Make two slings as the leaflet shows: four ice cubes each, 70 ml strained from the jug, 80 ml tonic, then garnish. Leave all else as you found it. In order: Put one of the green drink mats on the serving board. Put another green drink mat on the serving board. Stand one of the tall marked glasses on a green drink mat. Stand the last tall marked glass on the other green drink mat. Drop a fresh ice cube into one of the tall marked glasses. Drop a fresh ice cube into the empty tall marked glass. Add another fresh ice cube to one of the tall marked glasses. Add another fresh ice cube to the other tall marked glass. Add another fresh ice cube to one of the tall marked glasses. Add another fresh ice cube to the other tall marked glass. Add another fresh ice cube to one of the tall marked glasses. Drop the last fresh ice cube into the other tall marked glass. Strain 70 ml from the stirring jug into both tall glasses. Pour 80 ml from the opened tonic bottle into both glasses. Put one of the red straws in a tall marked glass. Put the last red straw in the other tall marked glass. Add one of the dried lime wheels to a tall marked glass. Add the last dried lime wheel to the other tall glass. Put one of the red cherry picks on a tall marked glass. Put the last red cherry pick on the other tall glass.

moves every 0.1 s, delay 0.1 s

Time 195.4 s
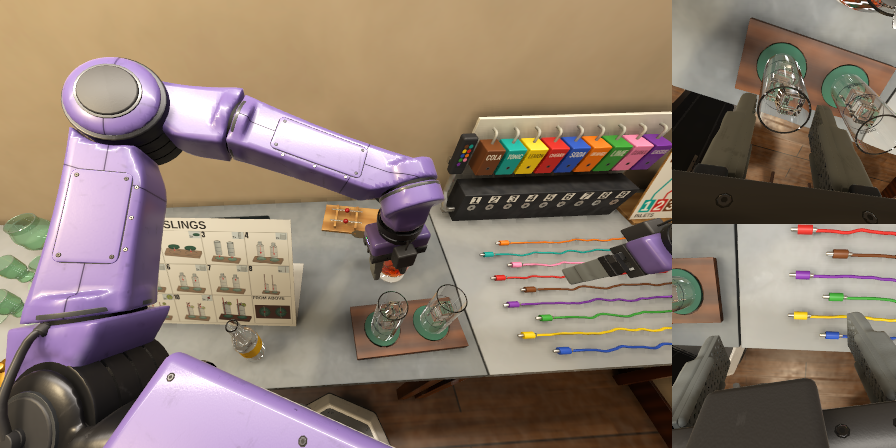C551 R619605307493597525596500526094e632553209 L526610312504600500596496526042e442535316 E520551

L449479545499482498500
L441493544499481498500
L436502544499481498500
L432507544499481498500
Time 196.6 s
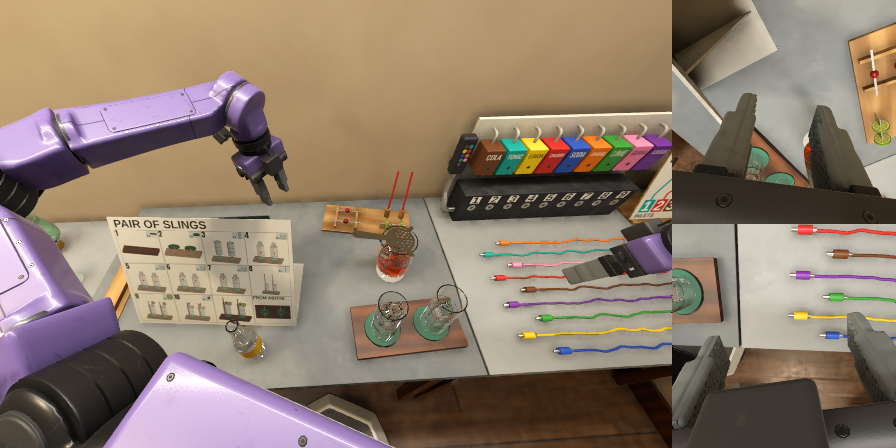C551 R619605307493597525596500526094e632553209 L464606357511599501559492580042e395549300 E520551

L435520539499481503500
L439531533499481503500
L443543528499482504500
L448555523499481504500
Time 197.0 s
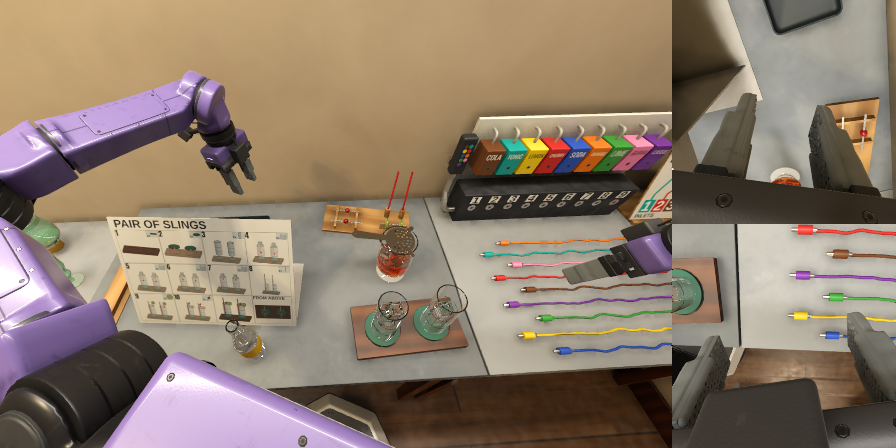C551 R619605307493597525596500526094e632553209 L439613372509600502538495592042e392555299 E520551

L451562519499481504500
L453566517499481504500
L454567515499482504500
L455565515499482504500
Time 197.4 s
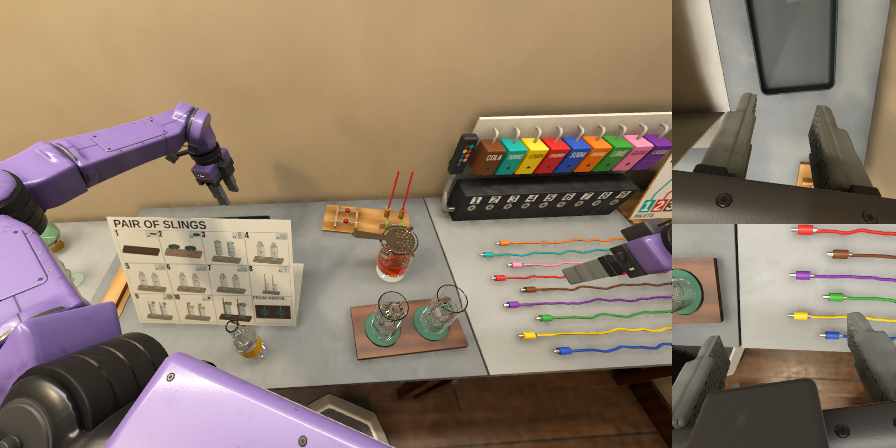C551 R619605307493597525596500526094e632553209 L425631378506600501520498598042e392559300 E520551

L458561514499483504500
L466549511500487504500
L476535508500491503500
L487520504501495502500
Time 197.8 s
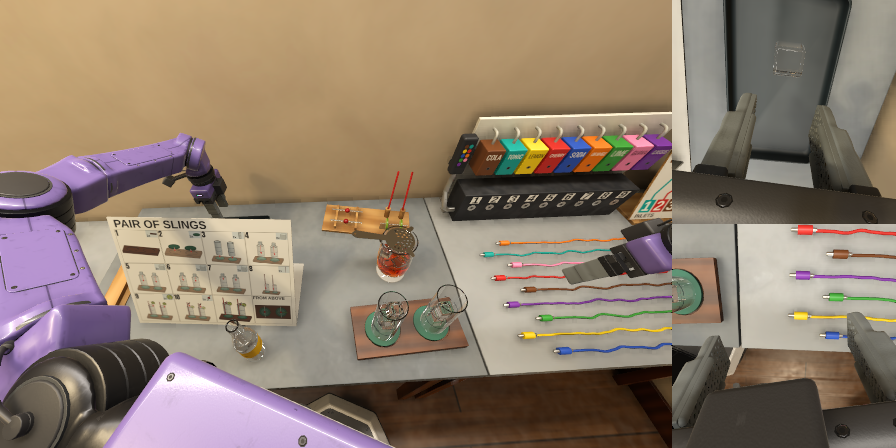C551 R619605307493597525596500526094e632553209 L411652382502600499500501600042e397565306 E520551

hold
hold
hold
hold
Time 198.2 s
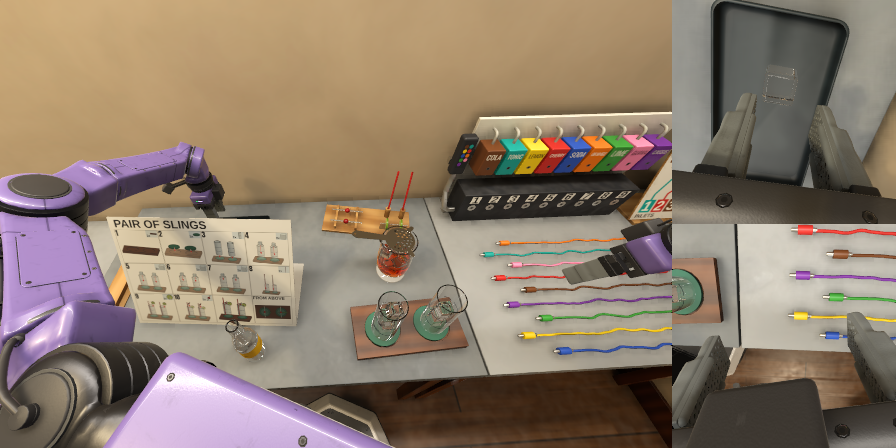C551 R619605307493597525596500526094e632553209 L407657383500600500496500600042e398567308 E520551

hold
L500504500
L500509500
L500519499
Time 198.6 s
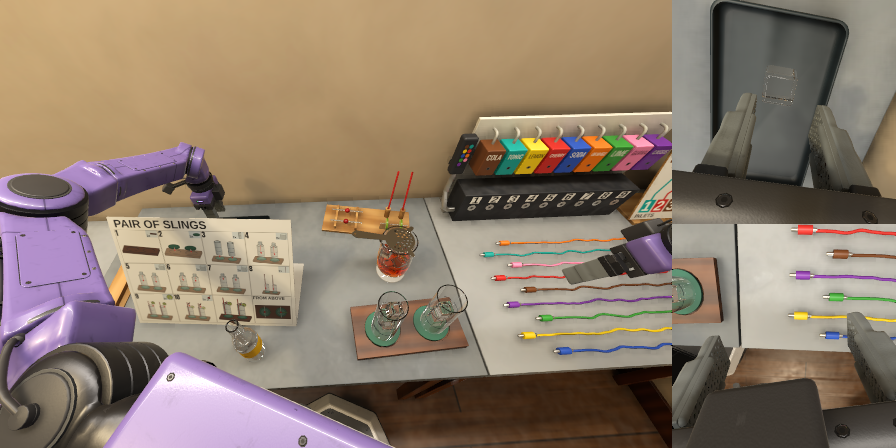C551 R619605307493597525596500526094e632553209 L407657383500600500496500600042e398567307 E520551

L499527498
L499530498
L499527499
L500520500
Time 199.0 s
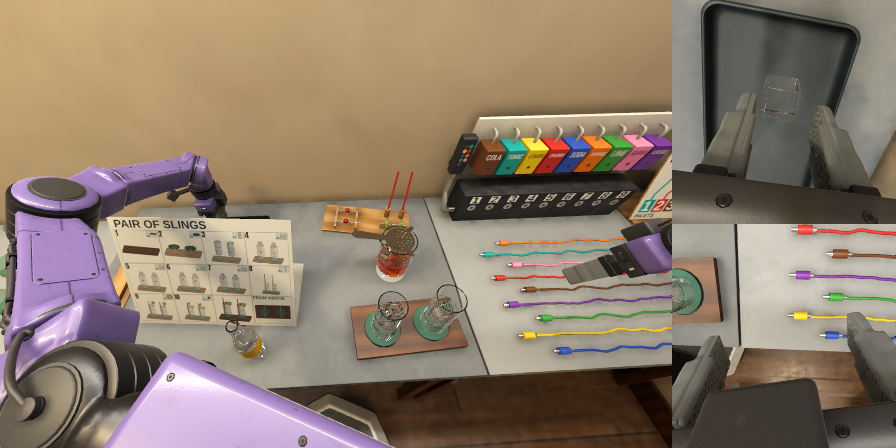C551 R619605307493597525596500526094e632553209 L407665383500600500496500600042e400570309 E520551

L500512500
hold
L500502500
hold
